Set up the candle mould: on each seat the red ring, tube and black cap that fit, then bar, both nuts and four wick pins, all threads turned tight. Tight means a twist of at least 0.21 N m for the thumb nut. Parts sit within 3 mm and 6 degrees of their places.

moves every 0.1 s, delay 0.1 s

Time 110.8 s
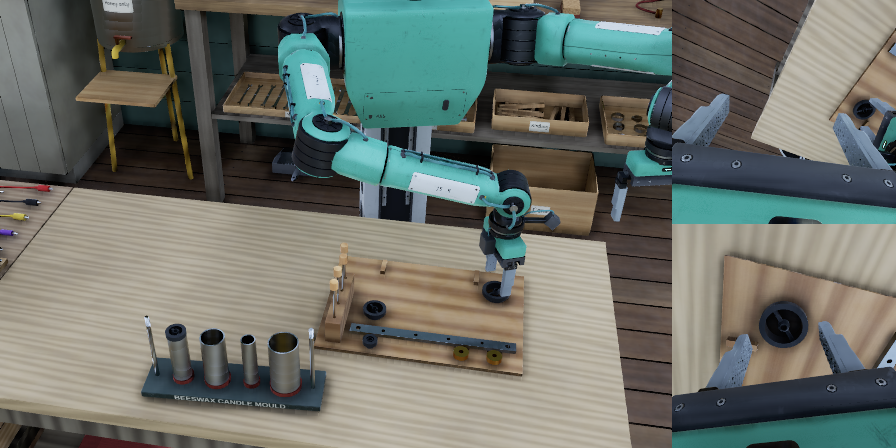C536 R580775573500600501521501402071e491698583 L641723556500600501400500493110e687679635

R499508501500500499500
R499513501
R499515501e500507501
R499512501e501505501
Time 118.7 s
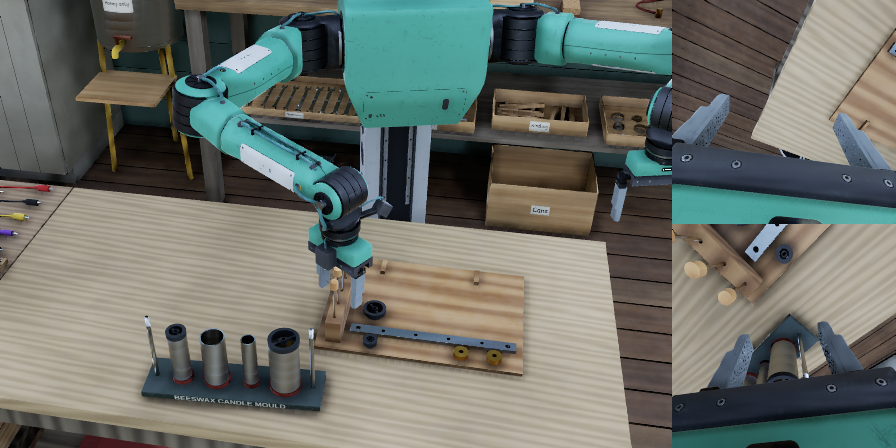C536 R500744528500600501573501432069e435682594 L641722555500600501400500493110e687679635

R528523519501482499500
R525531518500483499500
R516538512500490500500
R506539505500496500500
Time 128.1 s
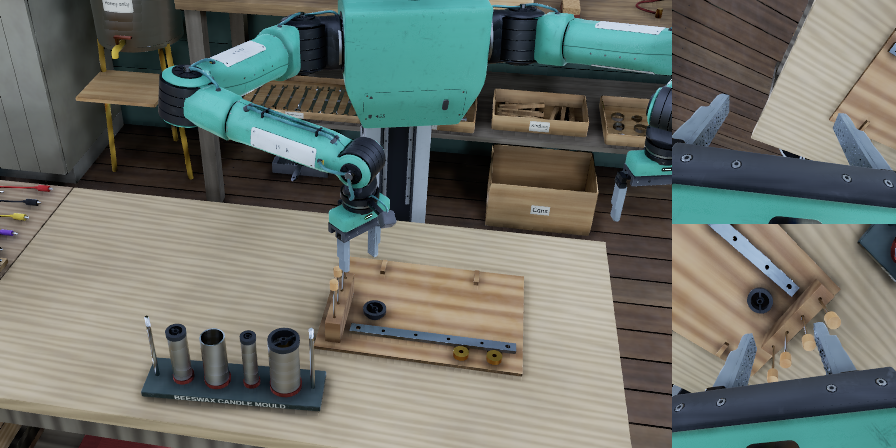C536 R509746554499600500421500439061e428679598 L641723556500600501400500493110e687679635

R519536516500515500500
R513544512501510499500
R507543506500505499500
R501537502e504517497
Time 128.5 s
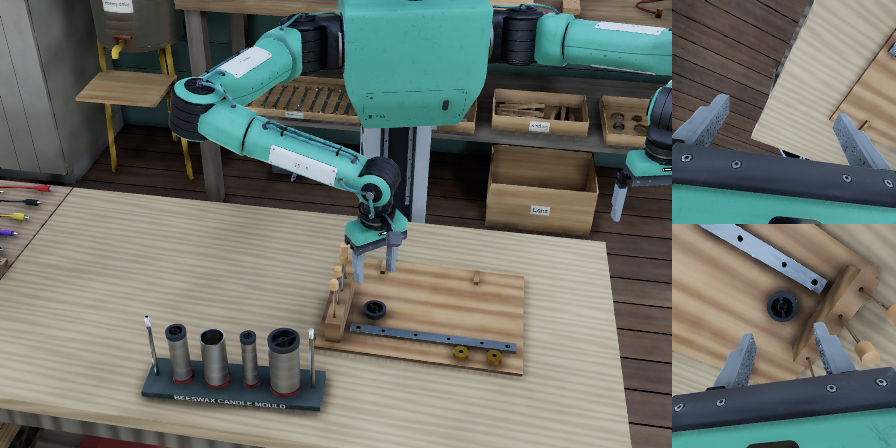C536 R516761560500600501411500455061e433684595 L641723555500600501400500493110e687679635

R500531501e505513497
R500523500
R500517500
R499510501
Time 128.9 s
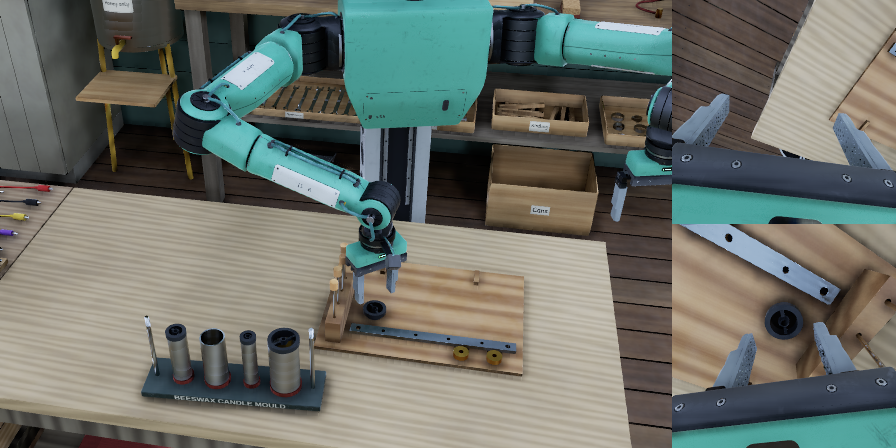C536 R516773560500600501411500455061e434691594 L641722556500600501400500493110e687679635

R499504501500500500500
hold
hold
R500504501
R500508501
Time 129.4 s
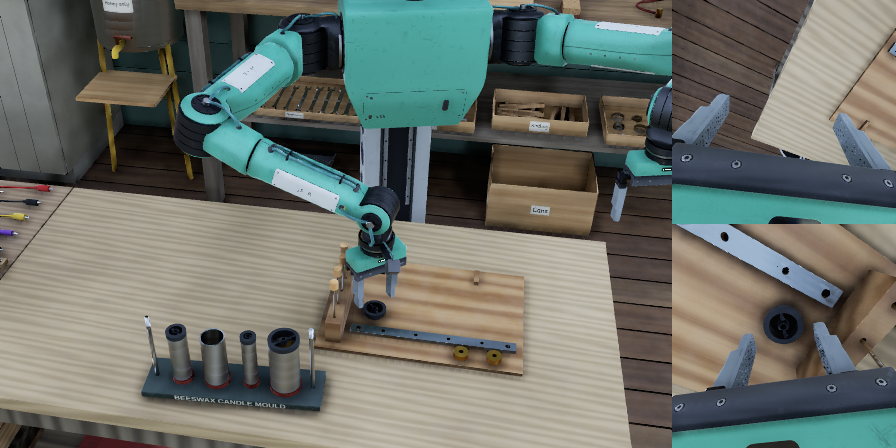C536 R516775560500600501411500455061e435692593 L641723556500600501400500493110e687679635

R500513501
R500515500
R500513500
R500510501499499499500
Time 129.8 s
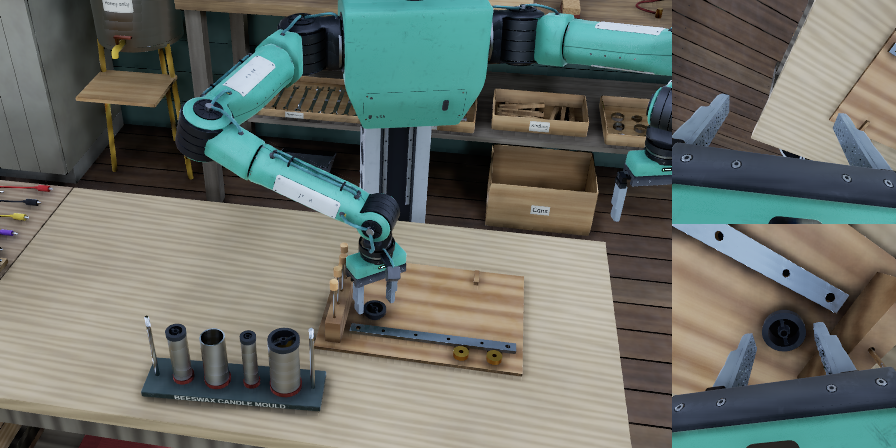C536 R517780560500600501411500455061e435695593 L641723556500600501400500493110e687679635

hold
R499502501500500500500
hold
R500500501
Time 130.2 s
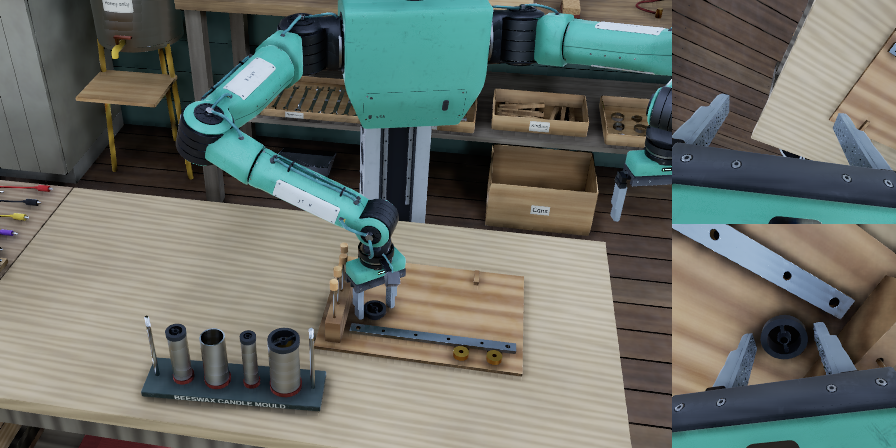C536 R517782560500600500411500455061e435696593 L641722556500600501400500493110e687679635

R500500501500500500460
R500500501500500500460
R500500501500500500460
R499499501499500500490
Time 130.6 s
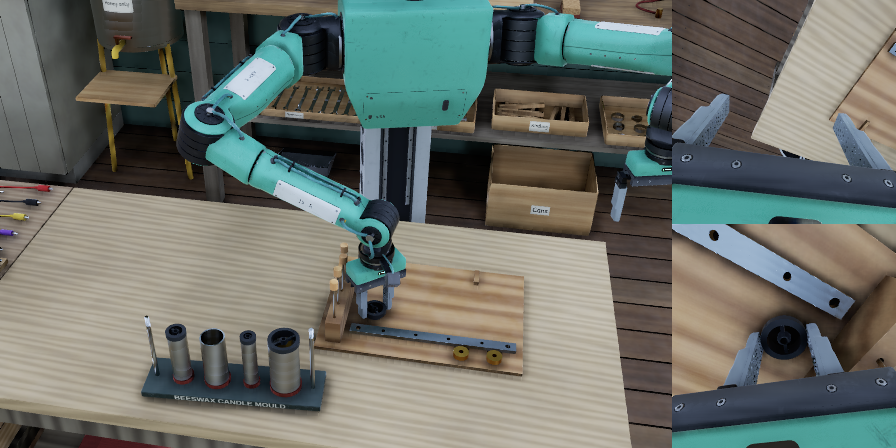C536 R517782560500600501411500455046e436697593 L641723556500600501400500493110e687679635

R499499501499500500490
R499494501500500500490
R500488501
R500478500e499486500
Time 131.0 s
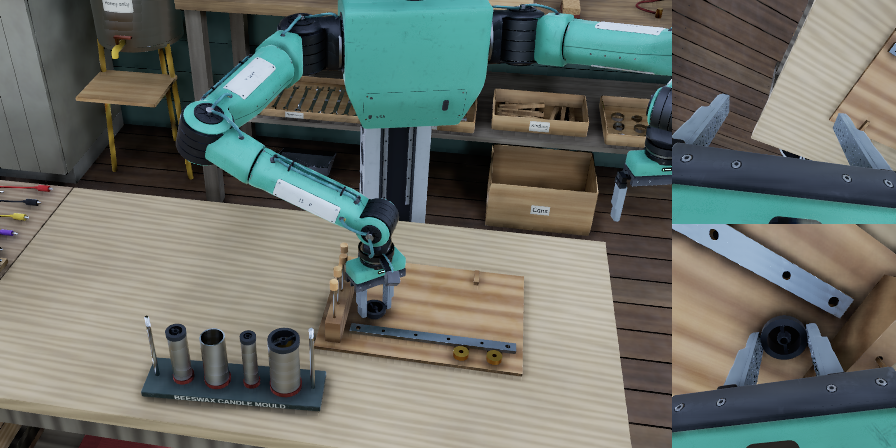C536 R516782560500600500411500455046e435696593 L641723556500600501400500493110e687679635

R500470501
R500461501
R500456501
R500452501e497475503
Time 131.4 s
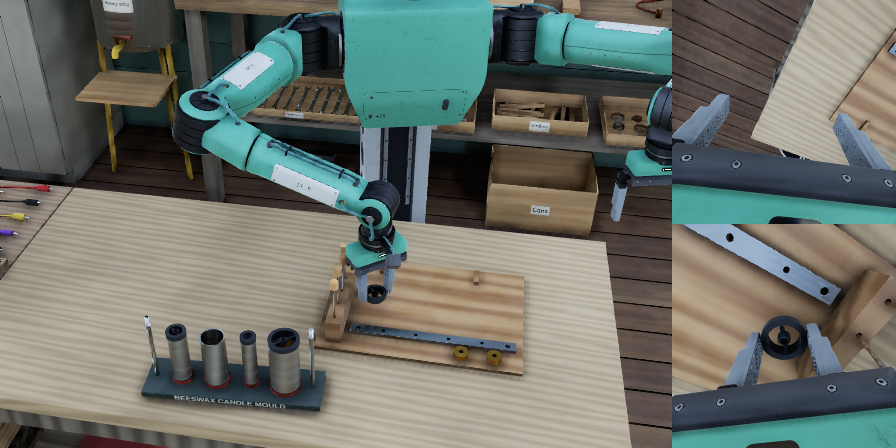C536 R517770560500600500411500455046e434690594 L641723556500600501400500493110e687679635

R497452500
R486458493
R474466486
R464476479
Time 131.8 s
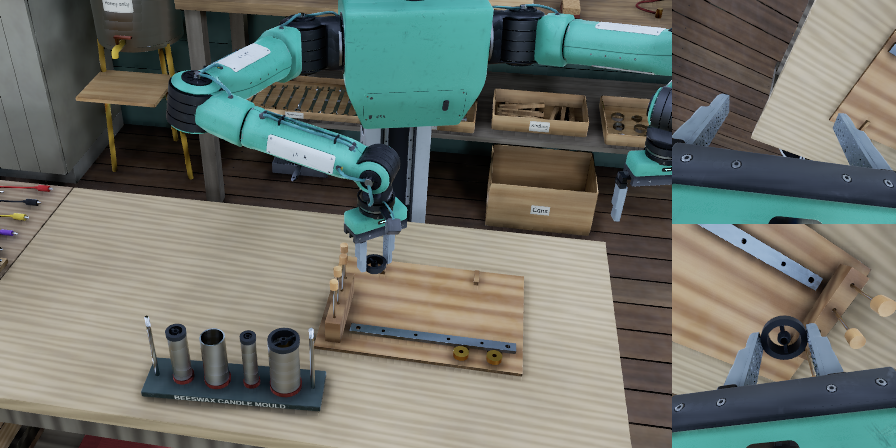C536 R515750559500600500411500455046e431680596 L641723556500600501400500493110e687679635

R459484476e481494513
R456490475e481498513
R456493475e483500512
R456496474e486503510
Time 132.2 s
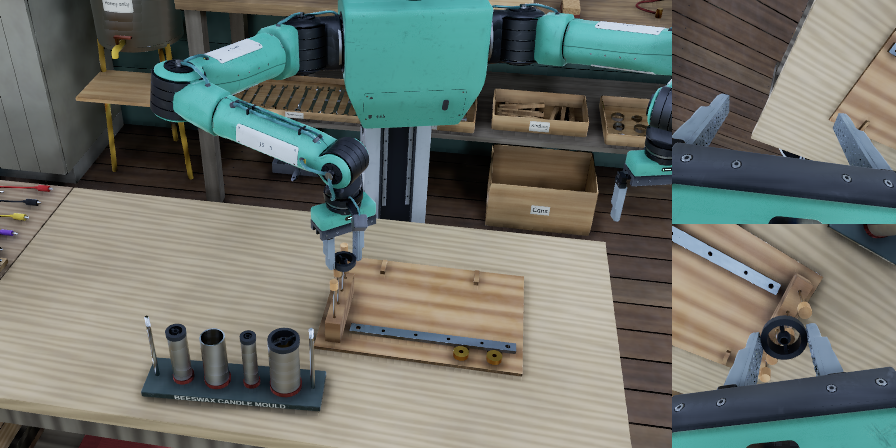C536 R498743549500600501411501455046e422678602 L641722556500600501400500493110e687679635

R456498474e489503508
R456499474e491502507
R455500474e493503505
R456500474e495502504
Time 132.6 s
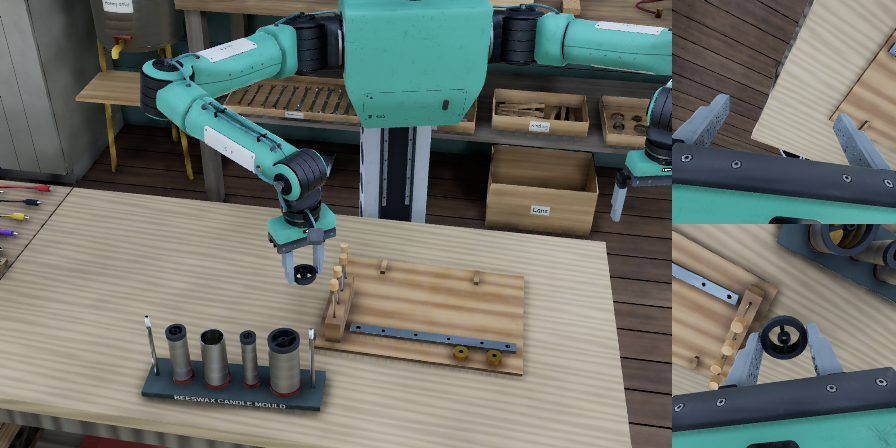C536 R480742538500600501411501455046e417679606 L641723556500600501400500493110e687679635

R456502475
R456503474
R456504474
R458505476500500500500
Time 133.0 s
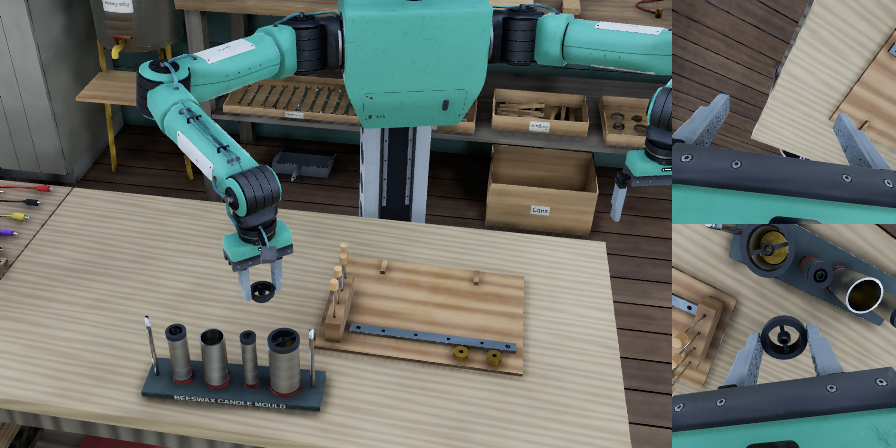C536 R461742526500600501411501455046e415681607 L641723556500600501400500493110e687679635

R462506478e507505493
R468508481e508503493
R475510485
R486511492
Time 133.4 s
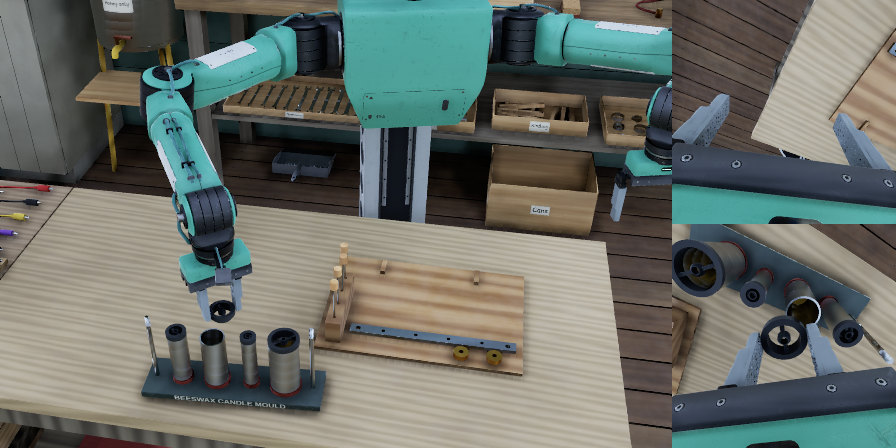C536 R445745517501600501411501455046e418683605 L641722555500600501400500493110e687679635

R495511497
R500508500
R500506501
hold
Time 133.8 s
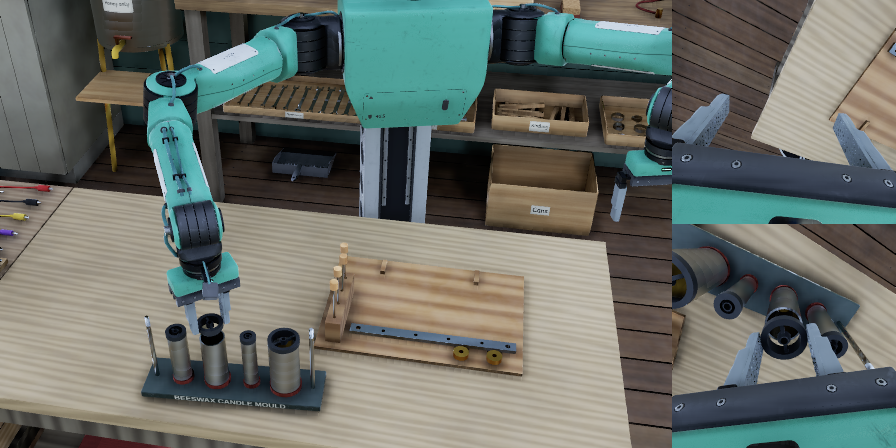C536 R442749514500600501411501455046e419685604 L641723556500600501400500493110e687679635

hold
hold
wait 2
R501503501
R501505501500500501500
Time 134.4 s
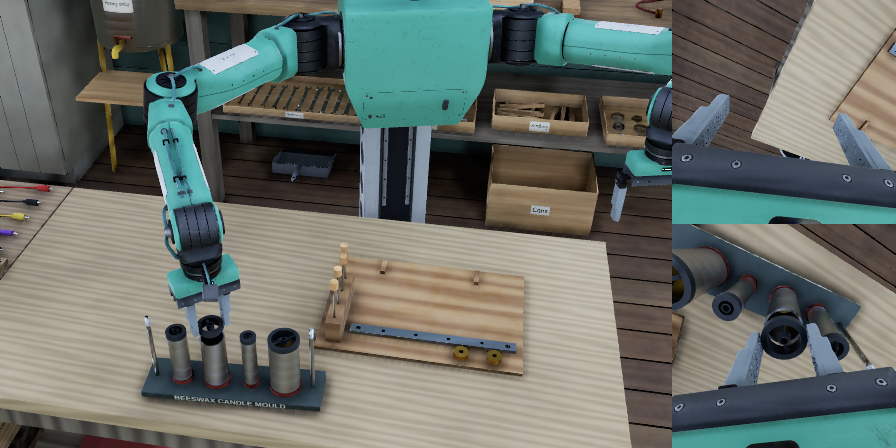C536 R442750514500600501411501455046e419686604 L641722556500600501400500493110e687679635

R501507501
R500506501
R500506502
R500505501
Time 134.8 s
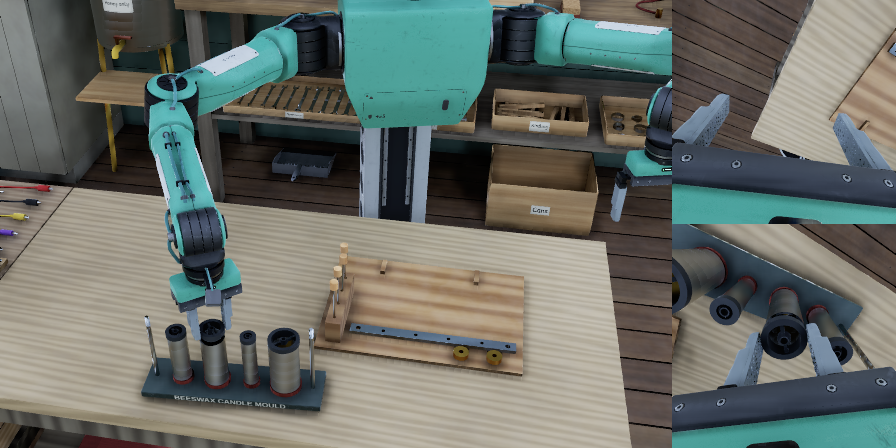C536 R442753514499600501411500455046e419687603 L641723556500600501400500493110e687679635

R500505501
R500505501
R500505501
R500504501
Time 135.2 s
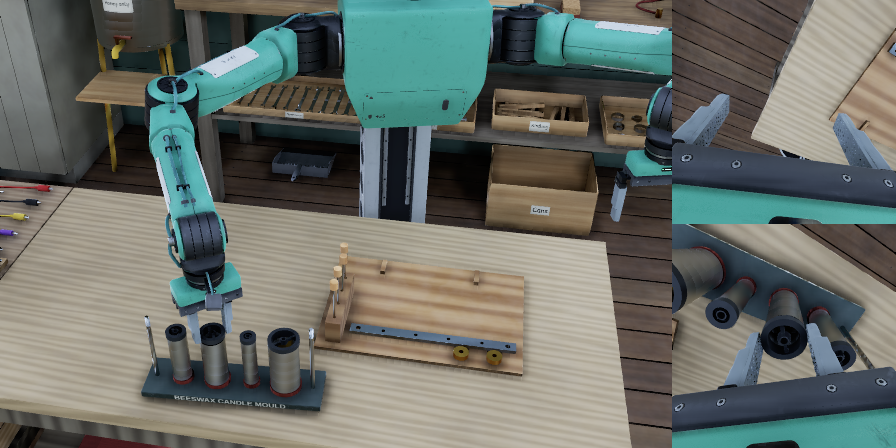C536 R442755514499600501411500455046e419688603 L641722556500600501400500493110e687679635

hold
hold
R500501501500500500513
hold
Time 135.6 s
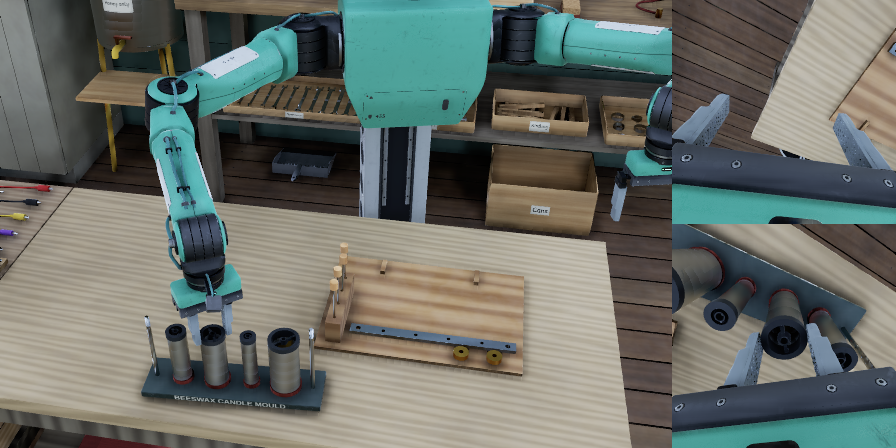C536 R442756514500600501411500455046e419688603 L641722556500600501400500493110e687679635

hold
hold
R500496501
R500490501
R507485503500498500500
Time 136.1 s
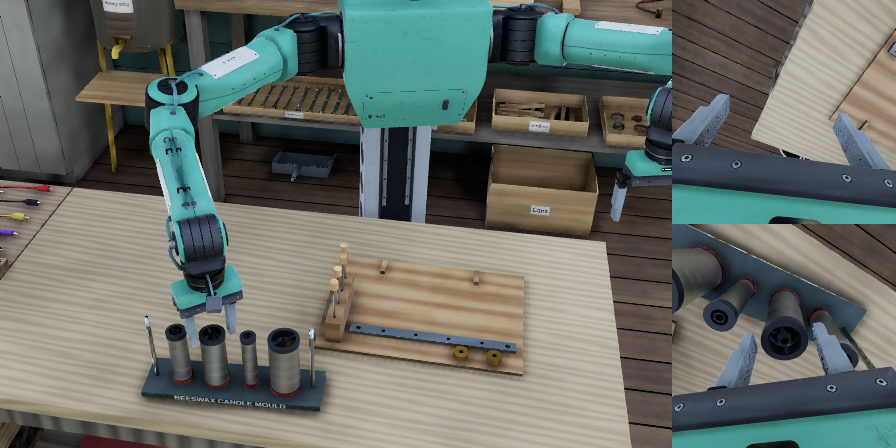C536 R442756514499600501411500455059e419688603 L641722556500600501400500493110e687679635

R521482507500495500500
R535485510500491500500e503491499
R545490513500488500500e506491496
R551496514500487500500e509494494
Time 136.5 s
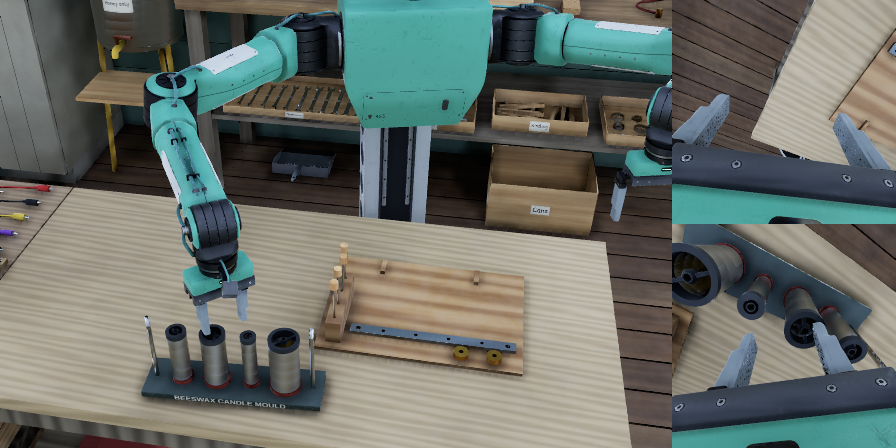C536 R450749516499600501414500449059e419685603 L641722556500600501400500493110e687679635

R553499515500487500500e512497491
R553501514500487499500e514499490
R552502514500486499500e516499489
R551505515500486500500e518501488
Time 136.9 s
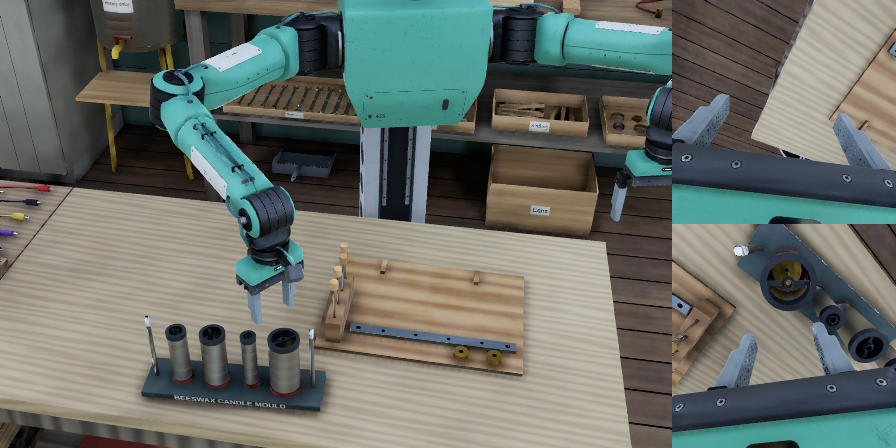C536 R471748522499600501425500434059e423683601 L641722556500600501400500493110e687679635

R552506515500487500500e520503487
R552507515500487499500e521504487
R551508514500487499500e525502486
R550511514500487500500
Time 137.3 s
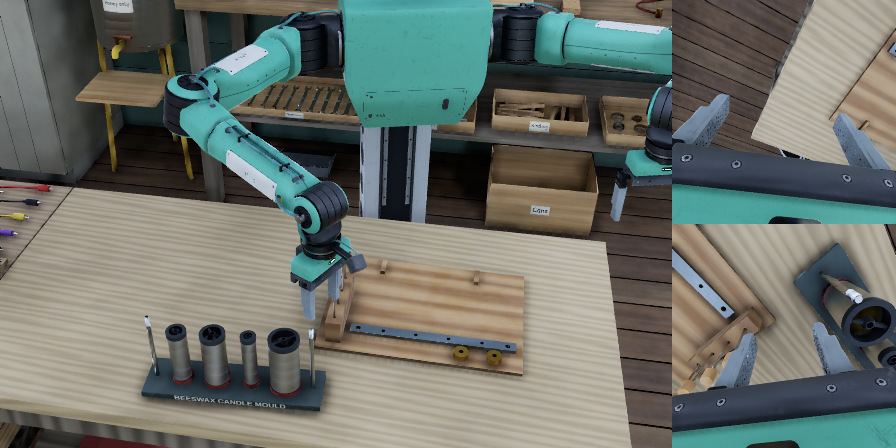C536 R493751528500600500440500420059e431683596 L641722556500600501400500493110e687679635

R551511514500487500500
R551513514500487499500
R550515514500487499500e533507486
R549518514500487500500
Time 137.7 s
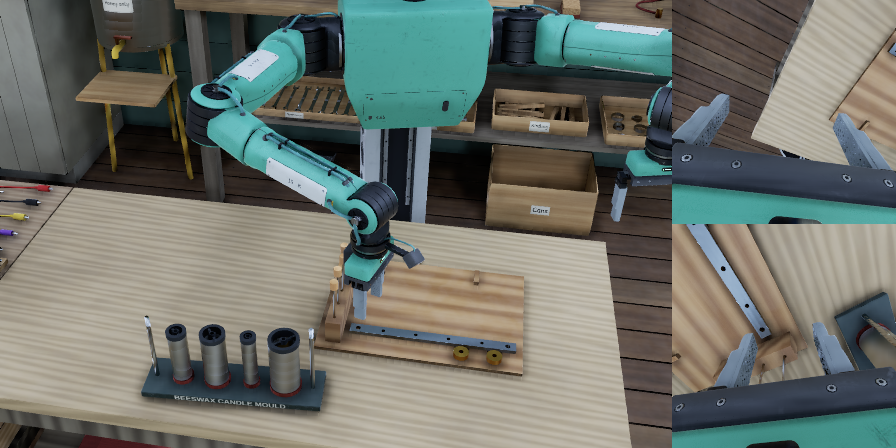C536 R514756533500600501456500410059e442686590 L641722556500600501400500493110e687679635

R547520513500488500500
R543524512500489499500
R538526511499490499500
R530527509499492500500e526512495
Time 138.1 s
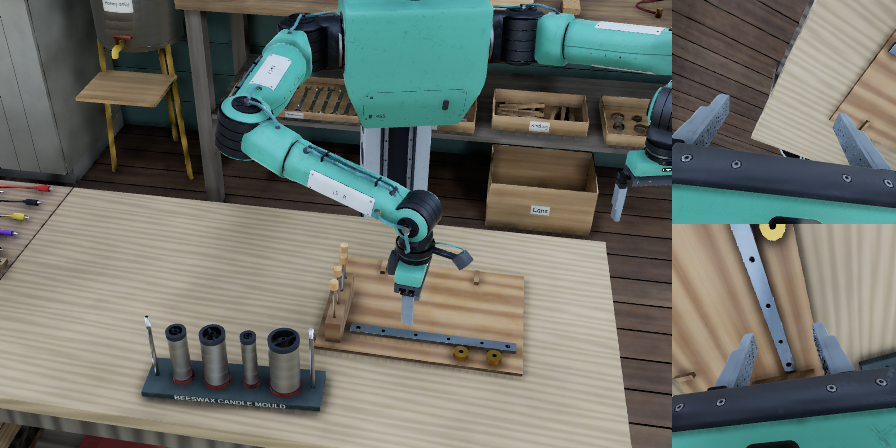C536 R534764538500600501472501404059e456690585 L641723556500600501400500493110e687679635

R520526506500495500500
R510522503500497499500
R503518502
R500510501
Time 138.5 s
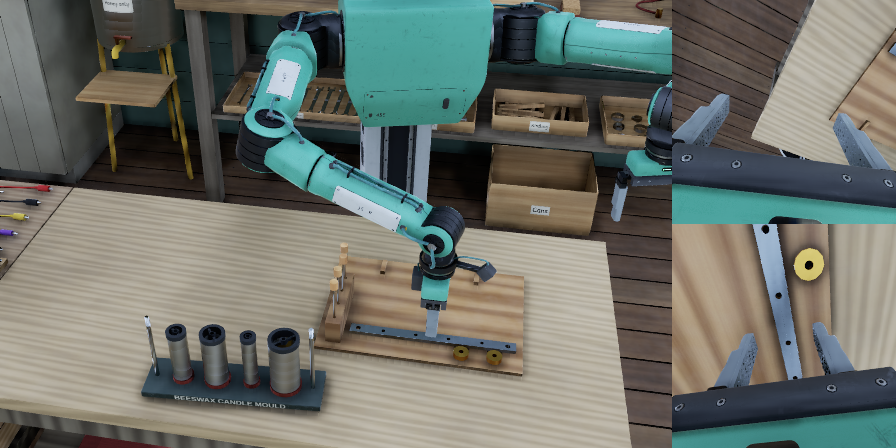C536 R544775541500600501481501402059e465696584 L641723556500600501400500493110e687679636

hold
hold
hold
R499501500500500500477
R499504500
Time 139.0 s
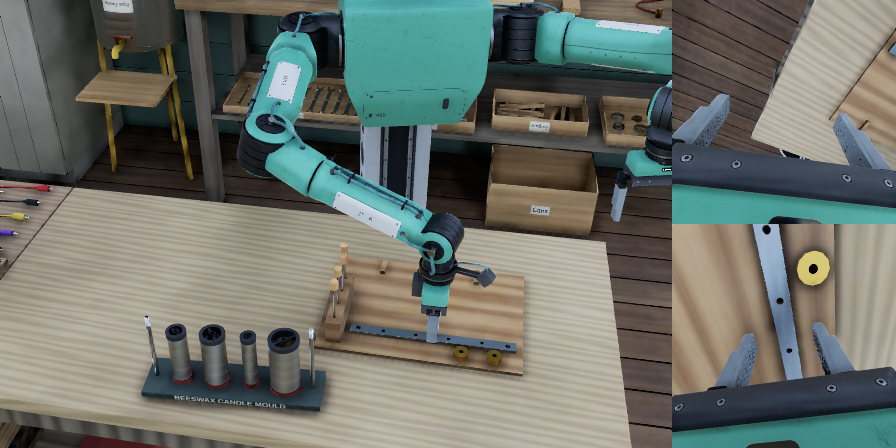C536 R544777541500600501481501402059e465698584 L641723556500600501400500493110e687679636

R499507501
R498508501499501500500
R499509500
R499510500
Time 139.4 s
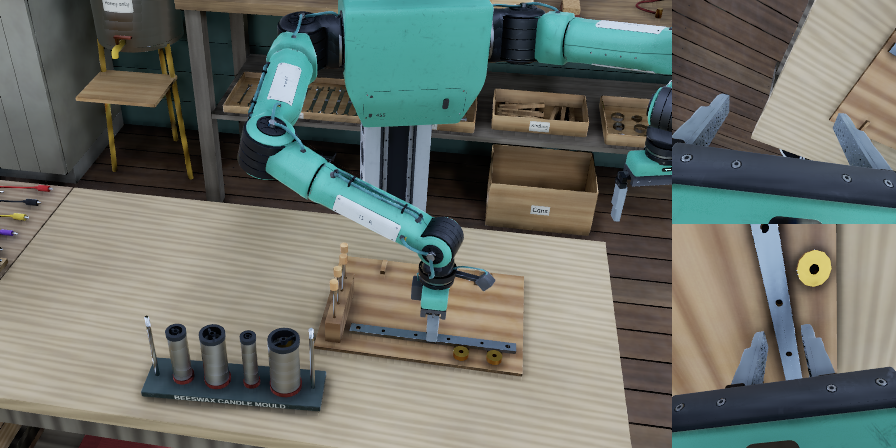C536 R544780541500600500481500402036e465699584 L641723556500600501400500493110e687679636

R500510501
R499508501
hold
hold
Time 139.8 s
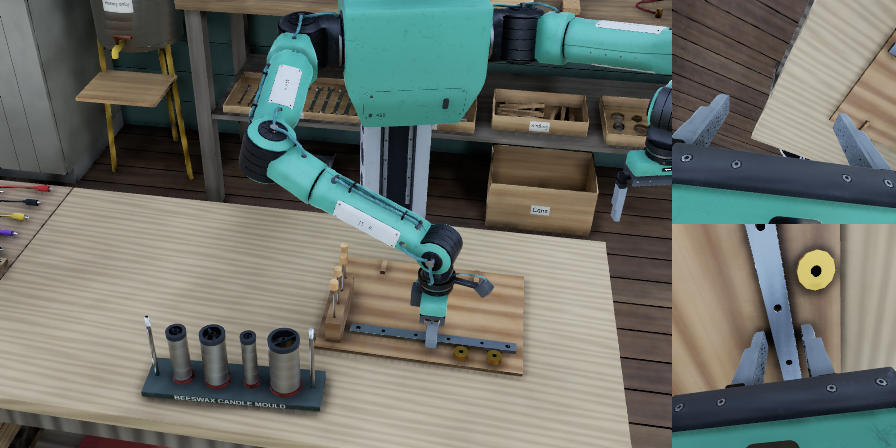C536 R544784541500600500480500402036e466701584 L641723556500600501400500493110e687679636

hold
R500500501500500500464
hold
hold
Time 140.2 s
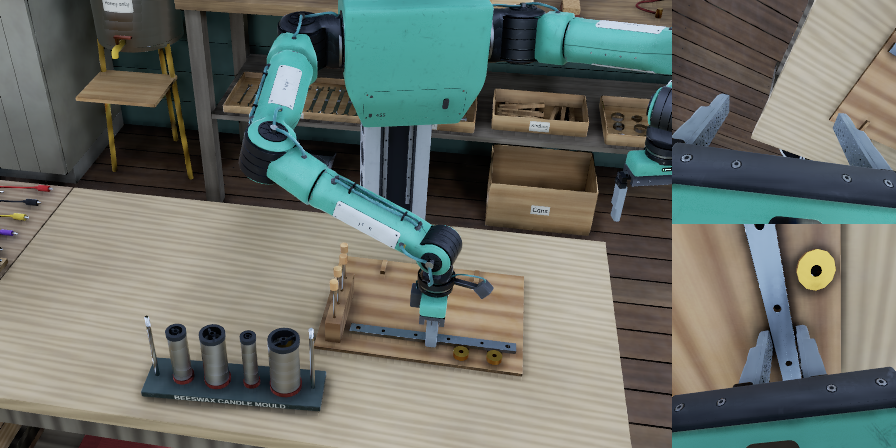C536 R543784541500600500480500402022e466702584 L641723556500600501400500493110e687679636

hold
R499497501
R499492501
R500483501
R500474501e497484499
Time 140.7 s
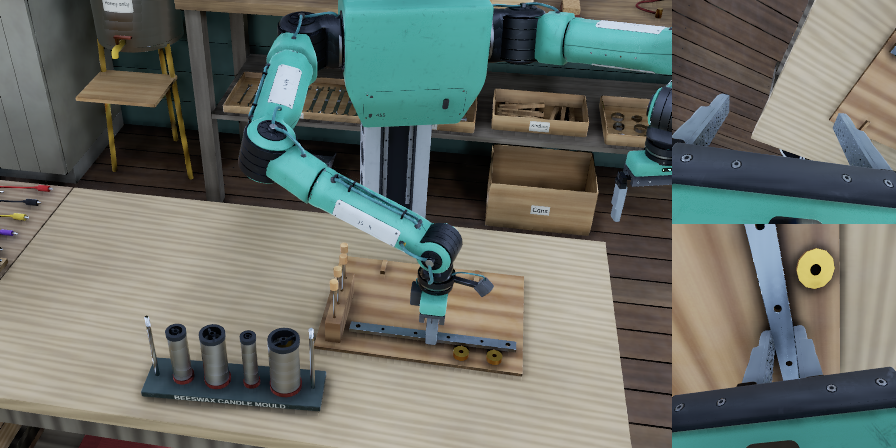C536 R543782541500600500480500402022e465701584 L641723555500600501400500493110e687679636

R499465501e498479498
R499457501e497477499
R500453501e496476500 Le499497499
R500452501e497475501
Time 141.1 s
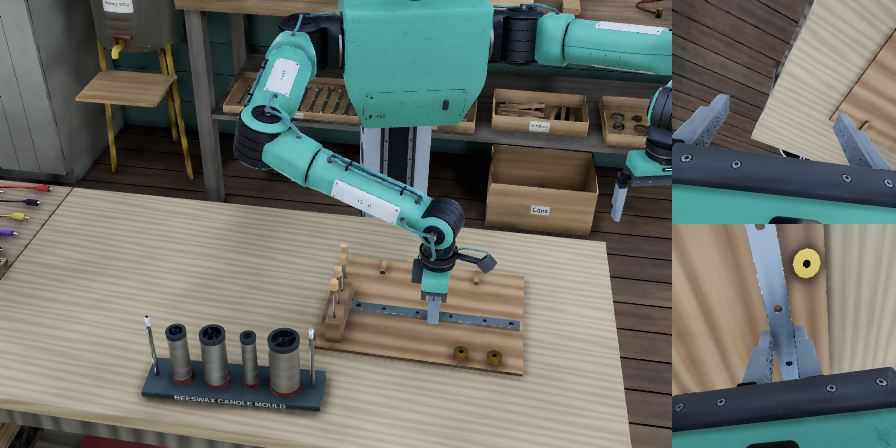C536 R543767541500600500480500402022e463693584 L641722555500600501400500493110e687679635

R493454499e493478502
R482455496e485479504
R468462493500499500500e477482506
R459470490e472487508
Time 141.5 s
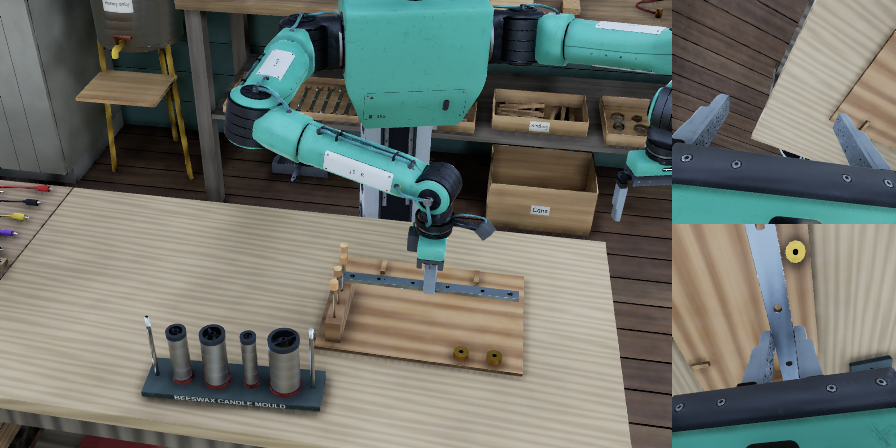C536 R539748540500600500481500402022e459683585 L641722555500600501400500493110e687679636

R453479487500499500500e469491510
R450484486501499500500e469494511
R449487487e471495511
R449490487500499500500e471498512
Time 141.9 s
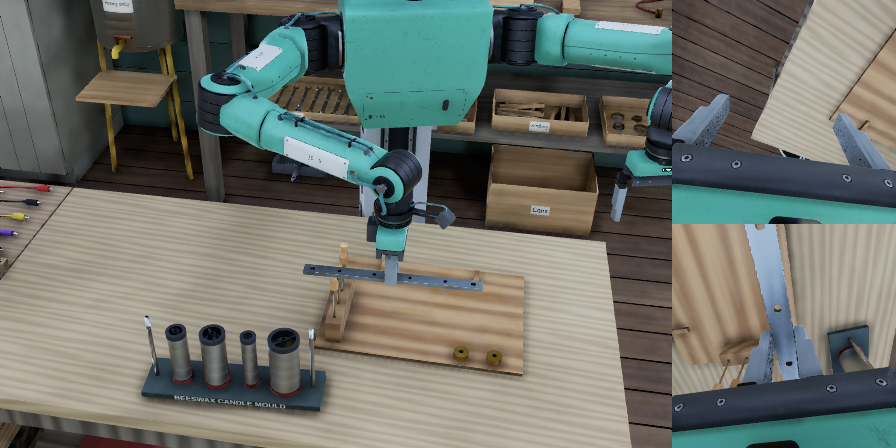C536 R519740534501600501482501402022e447679589 L641723555500600501400500493110e687679636

R449493486e473500512
R449494486500499500500e475501512
R448495486500499501500e478501511
R448497486500499501500e480501511
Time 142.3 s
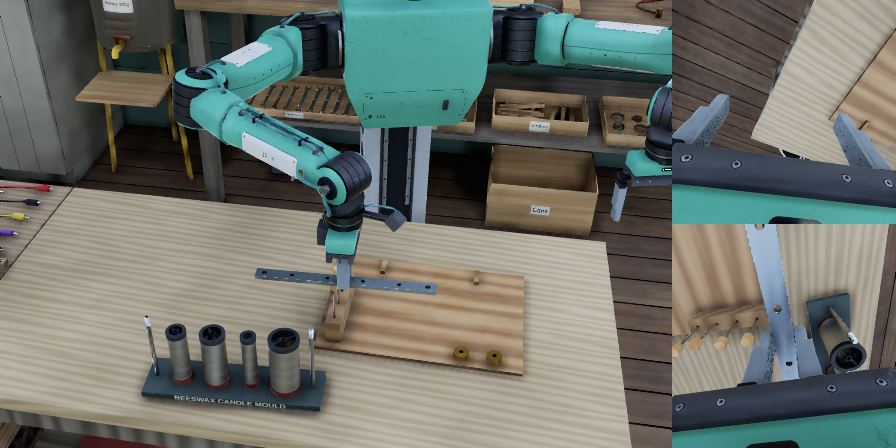C536 R498737528501600501484501401022e435678594 L641722555500600501400500493110e687679636

R449498486500499500500e482503510
R449499486499499500500e483503510
R448500486499499500500e485502509
R448501486e488504507
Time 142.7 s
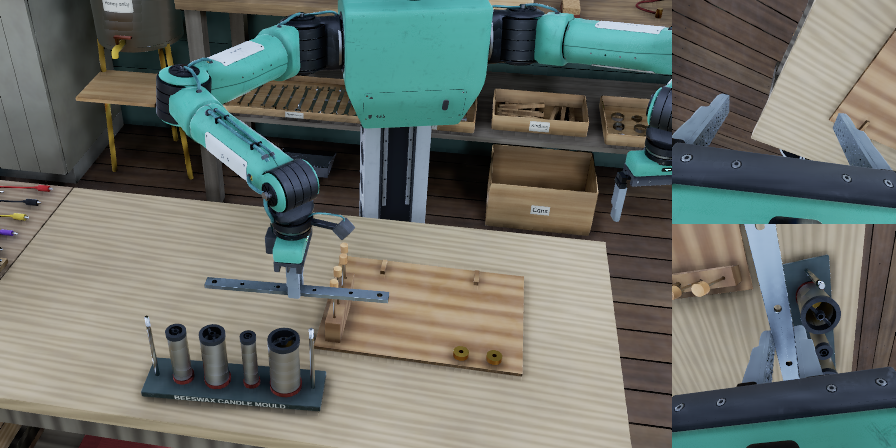C536 R477736522500600500486500401022e426679599 L641723556500600501400500493110e687679636

R451503487500499501500e492504505
R454505488500499501500e494504504
R462505490e496503503
R469507492499499500500
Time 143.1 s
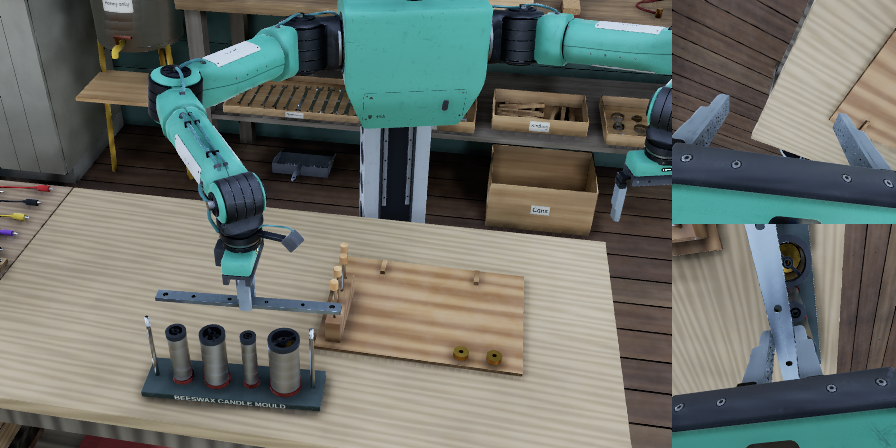C536 R456738516500600501487501401022e422681602 L641722555500600501400500493110e687679636

R480508495
R491510498
R498508500
R500504501
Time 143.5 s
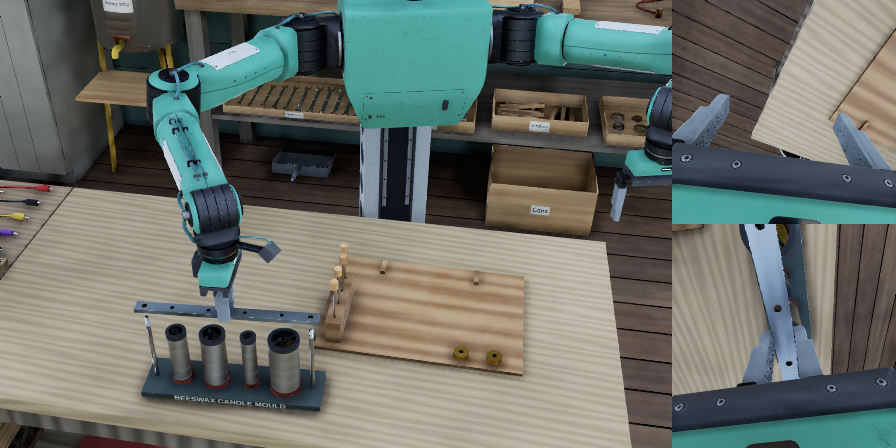C536 R449742514500600500488500401022e421683602 L641722556500600501400500493110e687679636

hold
hold
hold
R501502501
R501504501
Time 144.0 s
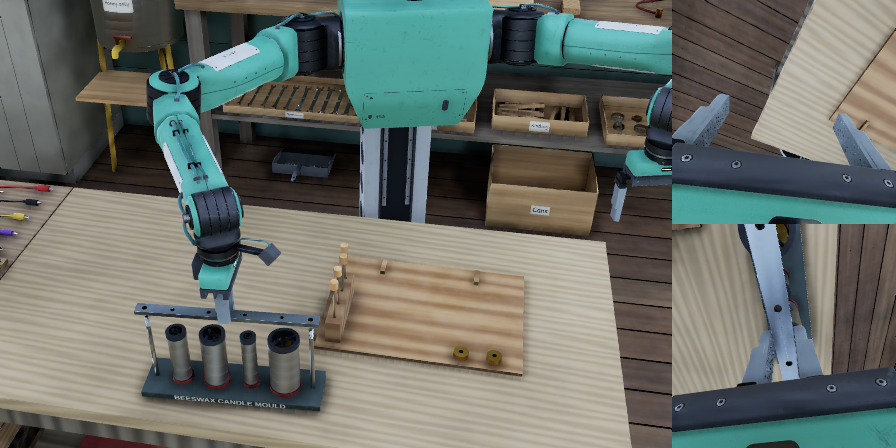C536 R449743514500600500488500401022e421683602 L641722556500600501400500493110e687679636

R501505501
R500505501
R500505501
R500505501
